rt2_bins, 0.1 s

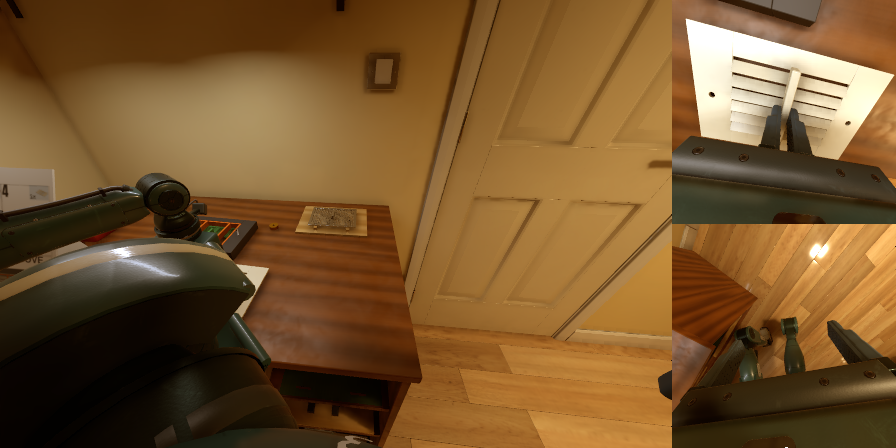R 384 -162 167, 0 0 -100, 0 -100 0, 110. L 127 505 35, -1 0 -100, 59 -81 0, 10. Base. Head 45 34. Camera 92 63 412, 59 58 -56, 71 -71 0

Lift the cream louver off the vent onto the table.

0 128 128 128 128 128 128 0 128 128 126 128 128 128 255 128 128 128 128 128
